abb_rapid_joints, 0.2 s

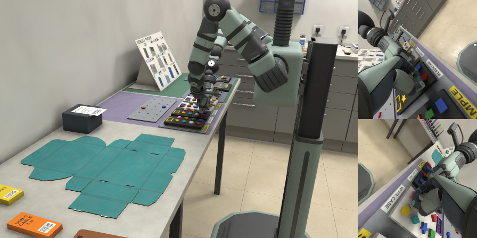R joints 124 30 42 132 11 -3 -87, 331 -30 21, 0 2 -100, 0 100 2, 0, tips 14 32 89, 17 41 89, 6 37 54, -8 35 49. L joints 142 5 5 133 -30 -7 -84, 333 65 33, 0 0 -100, -1 100 0, 0, tips 15 -33 90, 16 -42 91, 5 -37 56, -8 -35 50. Torso joints 687. Base. Camera 47 1477 557, 25 -90 -36, -96 -28 4
T_ROB_R: MoveAbsJ [124.2,29.7,41.5,131.8,11.4,-2.5,-86.6], vmax, fine, tool0;
T_ROB_R: g_MoveTo 0.0;
T_ROB_R: Set_thumb [14.0,32.2,88.6];
T_ROB_R: Set_index [16.6,40.8,89.2];
T_ROB_R: Set_middle [5.6,37.0,54.4];
T_ROB_R: Set_ring [-8.2,35.4,48.5];
T_ROB_L: MoveAbsJ [142.4,4.8,5.4,133.4,-30.1,-7.3,-83.8], vmax, fine, tool0;
T_ROB_L: g_MoveTo 0.0;
T_ROB_L: Set_thumb [14.5,-33.1,90.2];
T_ROB_L: Set_index [16.2,-41.9,91.1];
T_ROB_L: Set_middle [5.4,-37.0,55.8];
T_ROB_L: Set_ring [-8.2,-34.7,49.9];
Set_torso [686.6];
Set_base [0.0,0.0,0.0];

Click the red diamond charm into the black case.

T_ROB_R: MoveAbsJ [122.5,29.1,40.9,131.1,11.3,-1.9,-87.5], vmax, fine, tool0;
T_ROB_R: g_MoveTo 0.5;
T_ROB_R: Set_thumb [15.0,37.5,88.4];
T_ROB_R: Set_index [16.7,38.5,89.3];
T_ROB_R: Set_middle [5.6,37.1,55.1];
T_ROB_R: Set_ring [-8.2,35.5,48.5];
T_ROB_L: MoveAbsJ [141.3,4.8,5.4,133.7,-30.1,-6.3,-84.6], vmax, fine, tool0;
T_ROB_L: Set_thumb [14.8,-35.8,88.8];
T_ROB_L: Set_index [16.6,-39.5,89.3];
T_ROB_L: Set_middle [5.3,-37.3,56.5];
T_ROB_L: Set_ring [-8.2,-34.7,49.8];
Set_torso [685.4];
Set_base [0.1,0.1,0.0];
